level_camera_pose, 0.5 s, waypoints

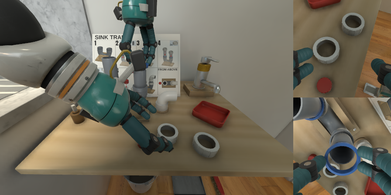R -19 64 314, 0 100 1, 58 -1 82, 41, tips 0 -30 145, 12 28 146, -12 28 146. L 18 161 157, 67 71 21, 30 -1 -95, 77, tips 0 48 145, 12 -46 146, -12 -47 146. Base. Head 1 31. Camera 256, 0 51 86, 100 0 0
R495516328500600501558499582041t500500500i500500500m500500500 L505540289567571521530499405077t500500500i500500500m500500500 B500500500 E500500

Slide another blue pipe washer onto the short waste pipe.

R495526329500600501558499582026t500512497i500492498m500492498 L505540289567571521530499405078
